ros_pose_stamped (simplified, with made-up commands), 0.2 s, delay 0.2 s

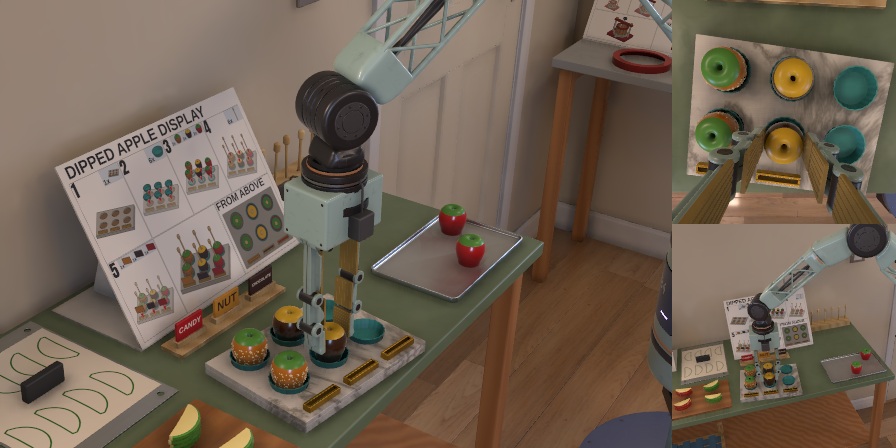R 751 450 73, 0 0 -100, -61 -79 0, 50. Base. Camera 687 1727 918, 4 -88 -47, -100 -6 3
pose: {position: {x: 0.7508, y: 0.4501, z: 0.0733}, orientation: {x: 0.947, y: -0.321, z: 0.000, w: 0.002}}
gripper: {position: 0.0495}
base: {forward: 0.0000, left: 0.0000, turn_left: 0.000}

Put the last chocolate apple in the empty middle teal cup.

pose: {position: {x: 0.7499, y: 0.4498, z: 0.0663}, orientation: {x: 0.947, y: -0.321, z: 0.000, w: 0.001}}
gripper: {position: 0.0628}
base: {forward: -0.0001, left: 0.0000, turn_left: 0.000}
